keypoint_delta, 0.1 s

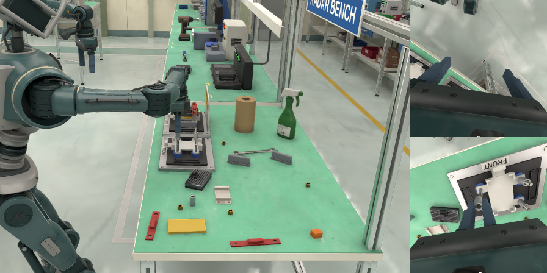R -82 630 1559, 0 100 0, -1 0 100, 16. L -464 457 1777, 0 100 0, -54 0 84, 110. Base. Camera 1619, 1 39 92, 100 -3 0

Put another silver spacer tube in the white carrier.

R501500501499500517500500486 L500500500 B500500500
